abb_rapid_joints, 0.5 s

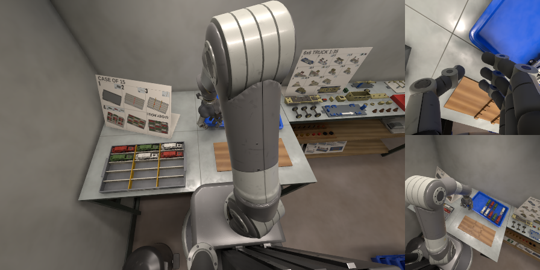R joints -31 21 -22 121 -5 46 54, 507 69 101, 2 -5 -100, 48 -88 6, 29, tips 0 -27 176, 30 25 179, 0 25 178, -30 25 178. Torso joints 695. Base. Head -5 57. Camera 9 151 770, 54 -4 -84, -8 -100 0
MoveAbsJ [-30.7,20.7,-22.5,120.5,-4.9,46.1,53.6], vmax, fine, tool0;
g_MoveTo 28.5;
Set_thumb [0.0,-26.7,175.7];
Set_index [30.3,24.7,178.6];
Set_middle [0.0,25.2,177.7];
Set_ring [-30.3,24.8,178.1];
Set_torso [694.7];
Set_base [0.0,0.0,0.0];
Set_head [-4.6,57.4];

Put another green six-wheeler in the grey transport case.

MoveAbsJ [-18.6,34.2,-25.3,100.1,-0.2,57.1,52.3], vmax, fine, tool0;
g_MoveTo 28.8;
Set_thumb [0.0,-26.0,175.6];
Set_index [30.3,24.0,178.4];
Set_middle [0.0,25.3,177.7];
Set_ring [-30.3,24.7,178.2];
